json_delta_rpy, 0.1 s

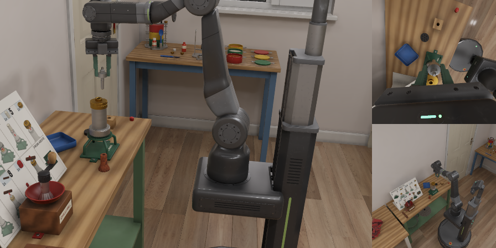R 534 -113 267, 0 0 -100, -94 -34 -1, 31. Base. Camera 89 1390 737, 8 -92 -39, -99 -11 5

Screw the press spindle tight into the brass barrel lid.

{"arm": {"position": {"x": -1.4, "y": 13.0, "z": 8.6}, "rotation": {"roll": 0.1, "pitch": -0.1, "yaw": 10.9}, "grip": 0.19}}
